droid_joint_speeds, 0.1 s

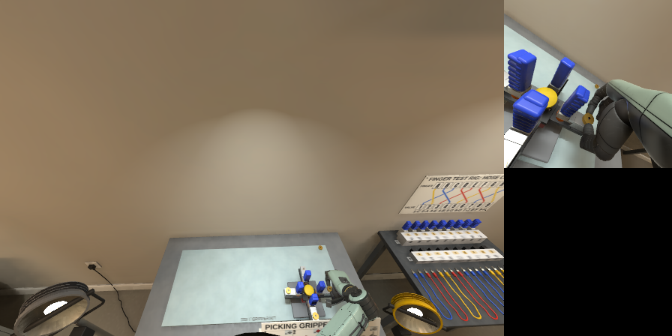R joints 52 10 76 31 -65 -58, 482 -336 110, 0 0 -100, 100 -2 0, 8, tips 19 37 129, 27 74 131, 8 54 89, -13 48 80. Torso joints 835. Base. Camera 117 5 1071, 80 5 -60, 7 -100 0

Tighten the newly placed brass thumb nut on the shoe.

[0.00, 0.00, 0.00, 0.00, 0.00, 0.00, 0.95, 0.007, -0.022, 0.011, -0.002, 0.022, 0.008, 0.000, 0.000, 0.000, 0.000, 0.000, 0.000, 0.000, 0.000, 0.000, 0.00]
